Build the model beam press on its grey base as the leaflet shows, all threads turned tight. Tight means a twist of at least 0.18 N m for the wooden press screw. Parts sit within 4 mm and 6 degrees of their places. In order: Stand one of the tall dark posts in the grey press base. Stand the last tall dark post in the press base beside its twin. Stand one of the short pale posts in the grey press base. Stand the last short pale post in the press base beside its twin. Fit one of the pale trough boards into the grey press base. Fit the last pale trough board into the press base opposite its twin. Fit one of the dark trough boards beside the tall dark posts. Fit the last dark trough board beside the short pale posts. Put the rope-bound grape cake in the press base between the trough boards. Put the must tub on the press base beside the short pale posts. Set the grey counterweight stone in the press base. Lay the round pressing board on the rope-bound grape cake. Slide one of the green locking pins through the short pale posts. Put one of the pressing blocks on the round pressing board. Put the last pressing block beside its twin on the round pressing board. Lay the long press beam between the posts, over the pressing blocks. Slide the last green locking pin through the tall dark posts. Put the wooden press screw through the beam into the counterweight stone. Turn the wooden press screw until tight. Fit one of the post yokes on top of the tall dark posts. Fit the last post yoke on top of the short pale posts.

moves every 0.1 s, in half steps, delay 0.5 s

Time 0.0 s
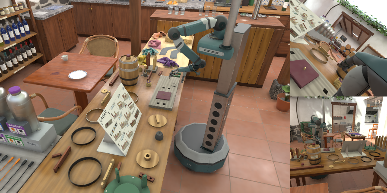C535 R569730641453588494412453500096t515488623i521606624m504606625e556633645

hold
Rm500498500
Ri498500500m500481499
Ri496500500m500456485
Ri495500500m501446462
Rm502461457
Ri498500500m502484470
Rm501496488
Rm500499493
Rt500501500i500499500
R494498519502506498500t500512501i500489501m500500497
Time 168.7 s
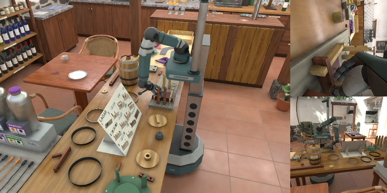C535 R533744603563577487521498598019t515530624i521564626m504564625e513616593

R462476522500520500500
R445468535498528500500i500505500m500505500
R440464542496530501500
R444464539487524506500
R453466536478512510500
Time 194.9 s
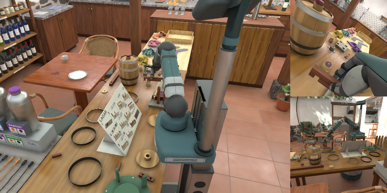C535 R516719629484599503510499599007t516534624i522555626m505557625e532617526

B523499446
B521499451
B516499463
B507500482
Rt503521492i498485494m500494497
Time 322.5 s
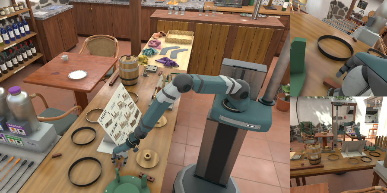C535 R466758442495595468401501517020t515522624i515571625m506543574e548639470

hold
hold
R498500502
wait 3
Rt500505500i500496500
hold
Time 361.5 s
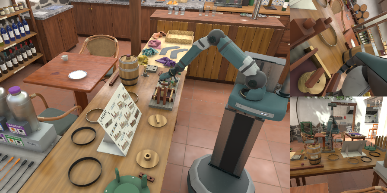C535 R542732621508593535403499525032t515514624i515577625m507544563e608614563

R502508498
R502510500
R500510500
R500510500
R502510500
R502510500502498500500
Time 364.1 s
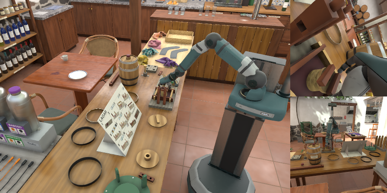C535 R542739621508593537403499524045t515505624i515587625m507544569e606618565

R500470500m500500501
R498484500
hold
hold
hold
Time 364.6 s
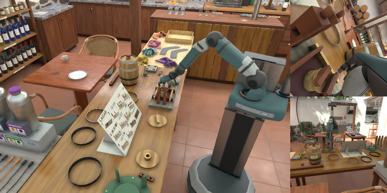C535 R543734620508593537403499524044t515506624i515587625m507544574e608614563

R497504478492504501500t500498500i500502500
R494510458486508502500
R495520462488508502500
R499528476492504501500
R498530488
R499524496
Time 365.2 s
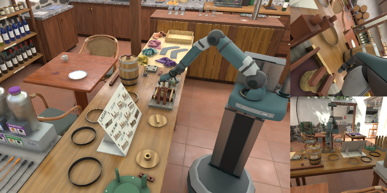C535 R542732620508593536403499524044t515506624i515587625m507544574e609613562

R500512500
hold
hold
hold
Rt500504500i500495500
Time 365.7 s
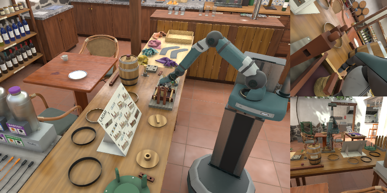C535 R541738613509596528404500529047t515505624i515589625m507544574e606615562

hold
Rt500504500i500495500
Rt500504500i500495500
Rt500504500i500495500
Rt500504500i500495500
Rt500504500i500495500
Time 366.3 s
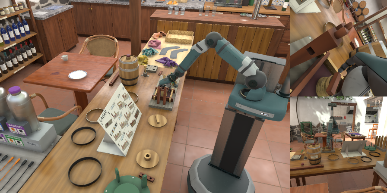C535 R541739613509596528404500529042t515507624i515585625m507544574e606616562

Ri500495500
hold
Rt501510499i501490499m500500497
Rt501518498i502483497
Rt501518498i502483497m500500497
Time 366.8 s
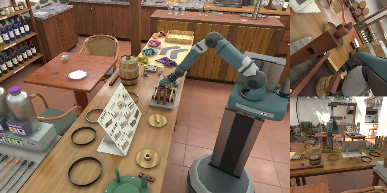C535 R541739613509596528404500529034t515512625i515578626m507544574e606616562

R500496500t501520497i502480496m500500497
R500490500m500500497
R500488498m500500497
Rm500500497
hold
Rm500500497
hold
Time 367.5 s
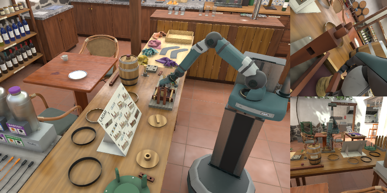C535 R541739613509596528404500529032t515514625i515577625m507544570e606615562

R498496502502498500500m500500497
R494488503506494499500
R494492503506492499500
R496506501m500501499
R498514500502498500500
hold
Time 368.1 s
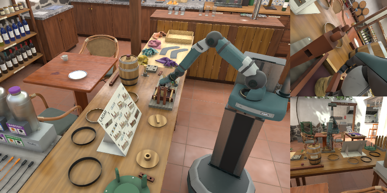C535 R541738613509596528404500528032t515514624i515577625m507544565e606614561

R502502500
hold
hold
hold
R500502500
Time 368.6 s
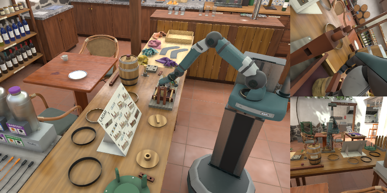C535 R540738613508594532403500524032t515514624i515577625m507545563e606615562

R500504500498500498500
R500508500
R502508500500500500500
hold
R500500500
hold
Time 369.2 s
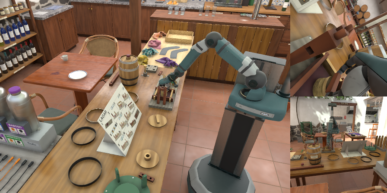C535 R540738613508594532403500524032t515514624i515577625m507545562e606616562

hold
Rt500510499i501490499
Rt501500500i500499500
Rt500498500i500502500
Rt500496500i500504500
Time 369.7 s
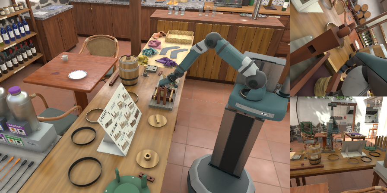C535 R541739613508594532403500524032t515514624i515577625m507545562e605616562

Rt500492500i500510500m500499503
Rm500499507
Rt500497500i500505500m500499508
Rm500500506
R500492500m500500505
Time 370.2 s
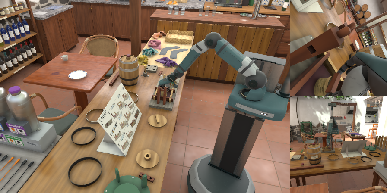C535 R540739613508594532403500524036t515511625i515580626m507545562e605616562

R500482500
R502472500
R502464498
R500468500
hold
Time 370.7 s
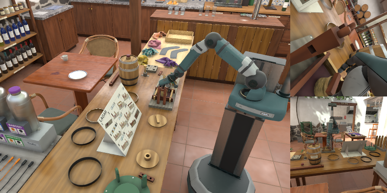C535 R540739613508594532403500524045t515505625i515588626m507543572e605616562

hold
hold
hold
R500468500
R500436498
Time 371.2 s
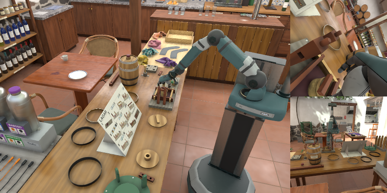C535 R541732613508594532403500524045t515505625i515588626m507543574e608611560

R495414491500498500500
R489410477500496500500
R473430451500490500500
R461454425500484500500
R455470411500482498500
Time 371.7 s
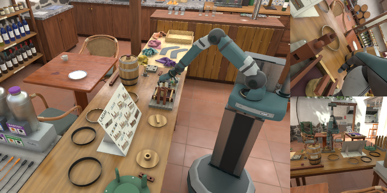C535 R540725613508594532403500524045t515505625i515588626m507543574e610607558

R456478405500480500500
R460482401500480500500
R464482398500480500500
R466482398500480500500
R469482395498480500500
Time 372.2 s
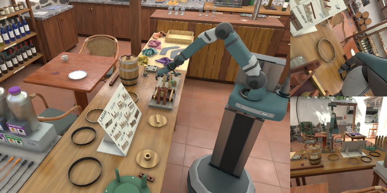C535 R533708598505594533401500513045t515505625i515588626m507543574e614597547

R475480394498480500500
R479482394500480500500
R483482393500480500500
R485482393498480500500
R489480392498480500500
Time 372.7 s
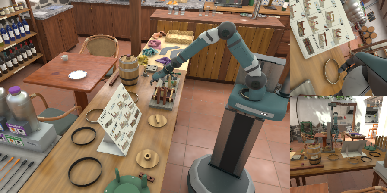C535 R523703572499594533400500494045t515505625i515588626m507543574e613593536

R495482390500480500500
R501482391500480500500
R503480391500480500500
R507480392500480500500
R513480391500480500500
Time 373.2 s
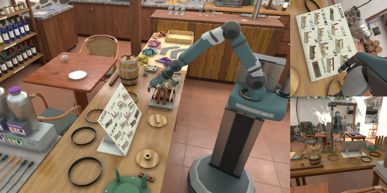C535 R518698544492594533403500476045t515505625i515588626m507543574e615589525

R517482393500480500500
R519480392500478500500
R525482393500478498500
R530480395500480498500
R534480396498480500500
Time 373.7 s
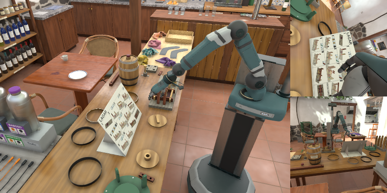C535 R520693515486594531410500457045t515505625i515588626m507543574e620586516

R538480398498478500500
R542480399500478500500
R545480403500478500500
R546482409500480500500
R544484421500482500500
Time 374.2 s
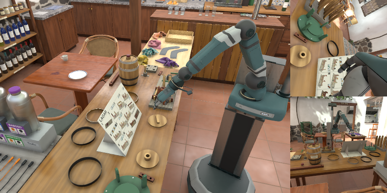C535 R527688487480594527420501440045t515505625i515588626m507543574e626583508

R528490452
hold
R501500496
R502500498500500500500
R502500498t500501500
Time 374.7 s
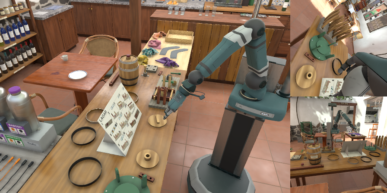C535 R538682463475594523433501425045t515505625i515588626m507543574e633580504

Rt500499500i501502500m499500505
Rt500493500i503509500m499503521
Rt500487500i504511500m498524542
Rt500485498i505511499m498555543
Rt500490498i503509499m499552527
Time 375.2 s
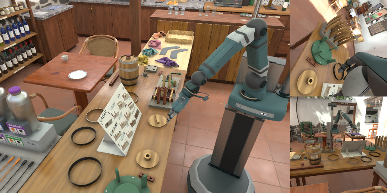C535 R539682461475594523435501424045t515506625i515588626m507543574e634580503

Ri502507499m500537507
Rm500517500
Rt500499500
Rt500499500
hold
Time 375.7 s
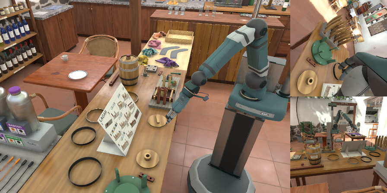C535 R539682461475594523435501424091t515490623i520602625m504590625e634580503

B500500496
B500500489
B500500480
B500500471
R498500500 B500500463
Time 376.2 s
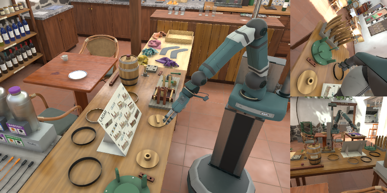C535 R539682461475594523435501424096t515488623i521604625m504607626e634580503

R498500502 B500500456
B500500449
B500500442
B500500436
B500500431
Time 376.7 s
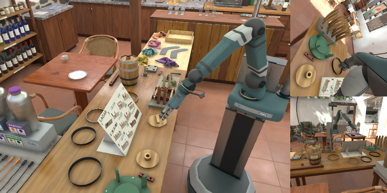C535 R534682472477594525428501430096t515488623i521604625m504607625e632580506

B500500427
B500500424
R501500502 B500500421
B500500419
B500500418
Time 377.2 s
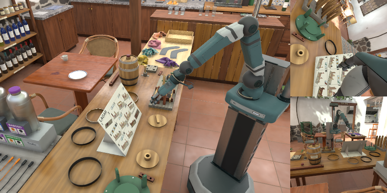C535 R524682505483594529414501448096t515488623i521604625m504607625e628580516

B500500419
B500500419
B500500421
B500500424
B500500427
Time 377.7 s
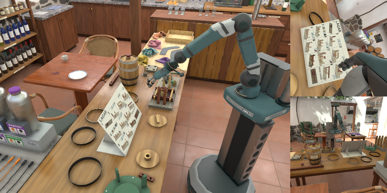C535 R524682550492594533403501476096t515488623i521604625m504607625e626580530

B500500431
B500500437
B500500444
R500500500 B500500450
B500500457
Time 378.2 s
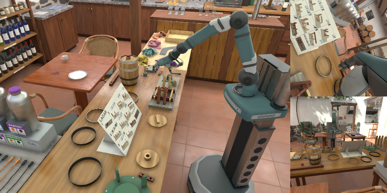C535 R537682593503594534400501506096t515488623i521604625m504607625e628580543

B500500464
R500500500 B500500472
B500500481
R499500498 B500500490
B502500497
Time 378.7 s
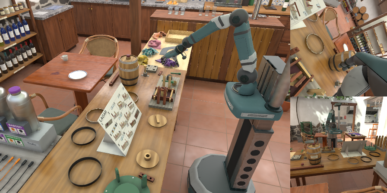C535 R552682619509594533403501526096t515488623i521604625m504607625e632580552

B508500501
B519500501
B530500501
B539500501
B547500501
